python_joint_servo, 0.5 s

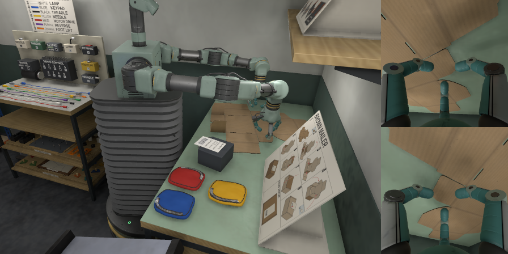R joints 91 21 -105 60 -100 86 105, 633 -142 39, 1 14 -99, 7 99 14, 46, tips 0 -32 132, 27 15 132, -27 15 132. L joints 83 19 -84 48 -122 102 83, 653 165 40, -1 -14 -99, 7 99 -14, 45, tips 0 31 132, 27 -16 133, -27 -15 132. Torso joints 309. Base. Camera 283 -1164 645, -1 87 -49, 100 2 1
right.servo_j([1.589, 0.364, -1.835, 1.045, -1.752, 1.500, 1.840])
right.gripper.move(0.046)
right.move_thumb(0.000, -0.032, 0.132)
right.move_index(0.027, 0.015, 0.132)
right.move_middle(-0.027, 0.015, 0.132)
left.servo_j([1.443, 0.333, -1.468, 0.845, -2.123, 1.776, 1.452])
left.gripper.move(0.045)
left.move_thumb(0.000, 0.031, 0.132)
left.move_index(0.027, -0.016, 0.133)
left.move_middle(-0.027, -0.015, 0.132)
torso.move(0.309)
base.move(0.000, 0.000, 0.000)

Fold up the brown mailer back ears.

right.servo_j([1.549, 0.358, -1.834, 1.029, -1.760, 1.463, 1.848])
right.move_thumb(0.000, -0.031, 0.132)
right.move_index(0.027, 0.016, 0.132)
right.move_middle(-0.027, 0.016, 0.132)
left.servo_j([1.405, 0.325, -1.463, 0.829, -2.126, 1.732, 1.459])
left.gripper.move(0.046)
left.move_index(0.026, -0.016, 0.132)
left.move_middle(-0.027, -0.016, 0.132)
